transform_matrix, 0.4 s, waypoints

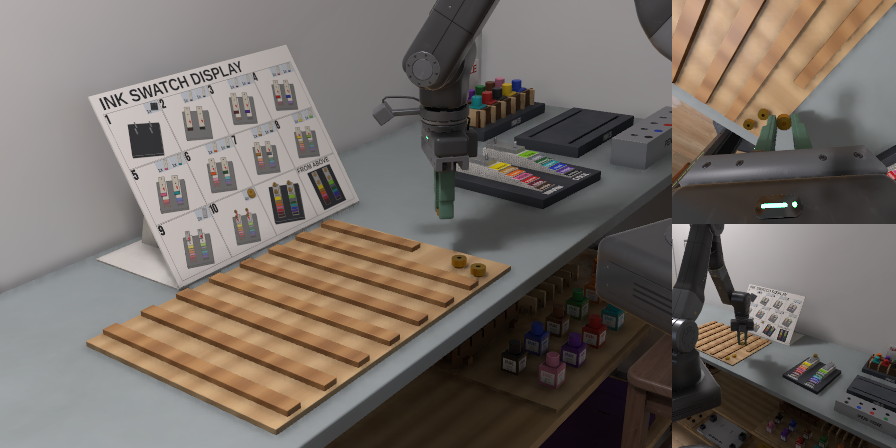R 403 198 86, 0 0 -100, 92 -39 0, 20. Base. Camera -627 911 566, 82 -43 -37, -48 -88 -4
matrix: 0.393 0.920 -0.002 0.403 0.920 -0.393 0.002 0.198 0.001 -0.003 -1.000 0.086; gripper: 0.020
base: 0.000 0.000 0.000

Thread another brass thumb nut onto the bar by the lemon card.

matrix: 0.506 0.863 0.001 0.468 0.863 -0.506 0.003 0.129 0.003 -0.001 -1.000 0.093; gripper: 0.000
